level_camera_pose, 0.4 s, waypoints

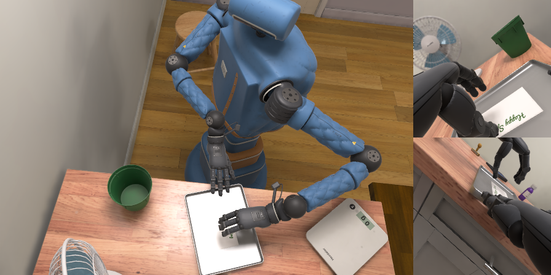R 129 1164 489, 2 97 -24, 9 -24 -97, 29, tips 58 103 74, 33 144 95, 6 154 100, -22 146 94. L 156 1072 271, -45 89 -11, 86 46 20, 60, tips 17 -8 124, 27 -85 125, 6 -85 125, -16 -85 121. Camera 2161, 6 87 49, 100 -7 0
R532791372502597476509476403029t500500500i500500500m500500500r500500500 L539768318455589489586546520060t500500500i500500500m500500500r500500500

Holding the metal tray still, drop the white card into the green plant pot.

R532795372501597477507477403028t500501500i500499502m500499501r500498502 L539768318455589490586546520060t501500500
